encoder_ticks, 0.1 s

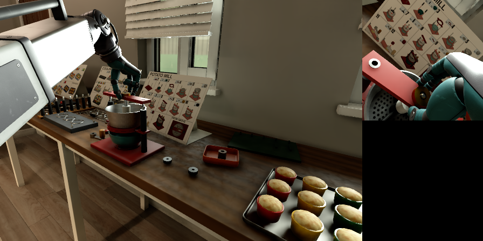R joints -31 110 171 -20 -78 33, 686 326 208, 0 1 -100, 100 -5 0, 32, tips 15 23 122, 23 70 123, 7 70 123, -8 29 71, -16 29 63. Torso joints 545. Base. Camera 229 -182 331, 81 49 -30, 53 -85 4
1697,3301,171,1824,1155,2418,32,15,23,122,23,70,123,7,70,123,-8,29,71,-16,29,63,545,0,0,2048

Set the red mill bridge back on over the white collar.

1696,3300,169,1823,1156,2419,17,18,52,111,22,53,119,6,53,117,-8,29,70,-15,29,64,545,0,0,2048
